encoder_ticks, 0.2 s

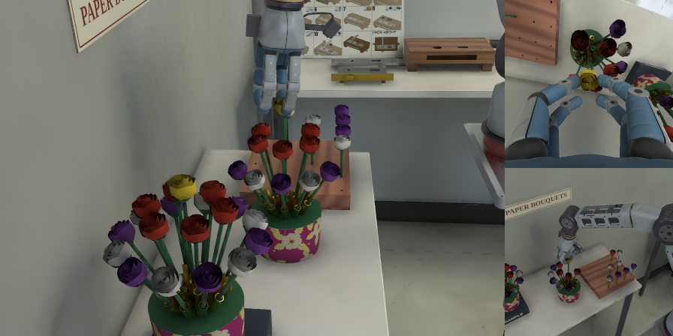R joints -34 23 88 -2 61 -70, 799 328 243, 13 4 -99, -27 96 1, 23, tips 18 -20 147, 18 20 146, -18 18 146, -18 -18 146. Torso joints 370. Camera 705 1178 575, 14 -87 -47, -99 -13 -5
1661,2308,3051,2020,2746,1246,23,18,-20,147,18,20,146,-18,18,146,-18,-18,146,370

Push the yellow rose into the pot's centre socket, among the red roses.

1661,2310,3055,2020,2740,1247,6,18,-10,144,18,6,141,-18,6,142,-18,-6,142,370
